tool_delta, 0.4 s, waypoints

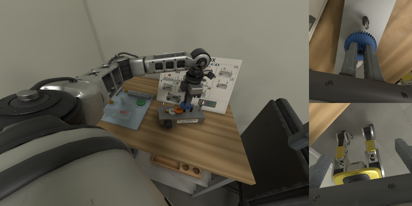R 254 142 30, 0 100 0, 71 0 -71, 110. L 160 345 376, 0 100 0, 8 0 -100, 13. Base. Head 45 43. Camera 466, 0 68 73, 100 0 0

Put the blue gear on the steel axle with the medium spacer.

L500500521500500500487 B500500500 E499500
